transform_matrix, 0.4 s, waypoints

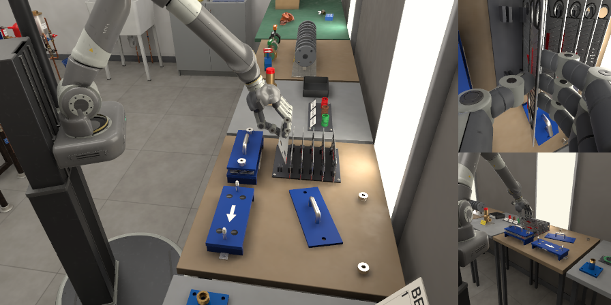R 688 -83 992, 43 -18 -89, 81 -35 46, 0, tips 0 -12 175, 30 11 177, 0 11 177, -30 11 178. Base. Camera 329 -1085 1647, 14 81 -58, 98 -21 -5
matrix: 0.392 0.815 0.427 0.688 0.920 -0.348 -0.181 -0.083 0.002 0.464 -0.886 0.992; gripper: 0.000; thumb: 0.000 -0.012 0.175; index: 0.030 0.011 0.177; middle: 0.000 0.011 0.177; ring: -0.030 0.011 0.178
base: 0.000 0.000 0.000

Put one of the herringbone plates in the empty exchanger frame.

matrix: 0.393 0.895 0.213 0.637 0.920 -0.382 -0.092 -0.148 -0.001 0.232 -0.973 1.026; thumb: 0.000 -0.006 0.172; index: 0.030 0.009 0.177; middle: 0.000 0.009 0.177; ring: -0.030 0.007 0.177
